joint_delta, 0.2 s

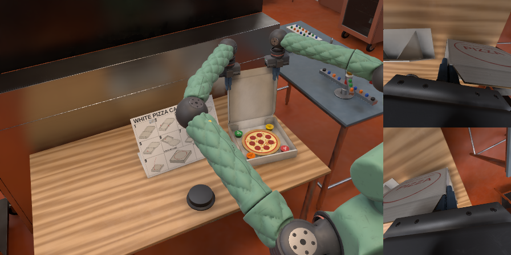R joints 107 18 -101 59 109 -97 43, 979 -87 1102, -9 -1 -100, -6 -100 1, 2. L joints 111 24 -110 64 114 -93 32, 971 167 1099, -9 0 -100, -7 -100 1, 2. Torso joints 590. Base. Camera -331 587 2023, 75 -12 -65, -22 -97 -6

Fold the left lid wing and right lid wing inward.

R505492488494510504662498 L508493484498516510659499 B500500500
